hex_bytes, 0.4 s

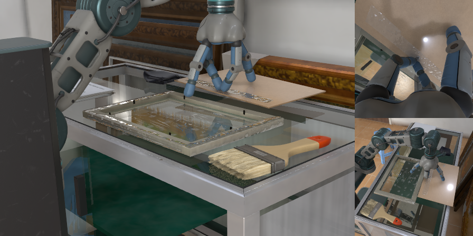R 92 269 1173, 0 100 -1, 65 0 -76, 0, tips 0 -7 157, 99 0 155, 0 9 158, -99 0 155. Camera 323, -1 28 96, 100 3 0

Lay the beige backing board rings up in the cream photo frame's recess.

6C28237D57D7839800FFF8008008007E580080780080080080E800807
